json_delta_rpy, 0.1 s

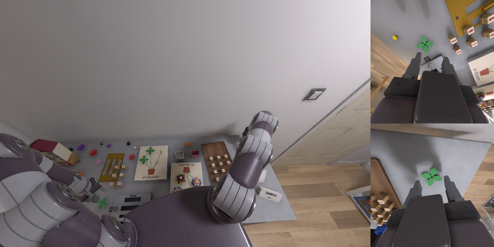R 386 -602 56, 0 1 -100, 3 -100 -1, 59. L 305 362 114, 1 0 -100, 53 -85 0, 54. Base. Head -17 50. Camera 16 -24 876, 62 -19 -76, -30 -96 0

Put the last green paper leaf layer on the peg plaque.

{"left": {"position": {"x": -3.2, "y": 4.3, "z": -0.2}}}
